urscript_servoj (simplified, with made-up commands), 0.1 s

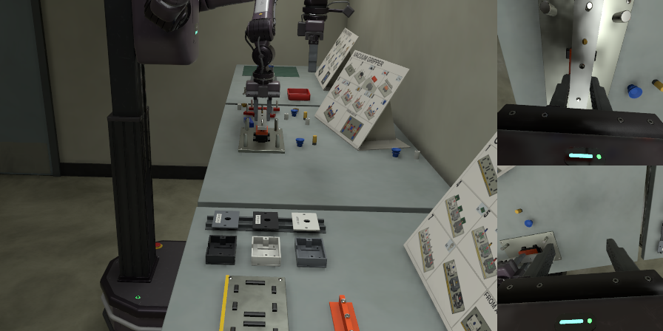R joints 147 45 -145 94 -79 35 130, 493 -350 1157, 0 0 -100, -10 -100 0, 79. L joints 101 -6 -113 96 -64 8 101, 363 -93 934, 0 -1 -100, 100 0 0, 29. Torso joints 785. Base. Camera 340 -1742 1390, -1 93 -36, 100 2 2
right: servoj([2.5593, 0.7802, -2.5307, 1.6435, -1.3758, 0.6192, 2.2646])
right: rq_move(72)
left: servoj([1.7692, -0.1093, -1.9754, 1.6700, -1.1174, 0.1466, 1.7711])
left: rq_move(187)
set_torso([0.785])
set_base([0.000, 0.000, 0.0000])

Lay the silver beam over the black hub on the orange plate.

right: servoj([2.5569, 0.7770, -2.5310, 1.6382, -1.3758, 0.6216, 2.2622])
left: servoj([1.7286, -0.1237, -2.0130, 1.6419, -1.0944, 0.1186, 1.7561])
left: rq_move(255)
set_torso([0.784])
set_base([0.000, 0.000, -0.0004])
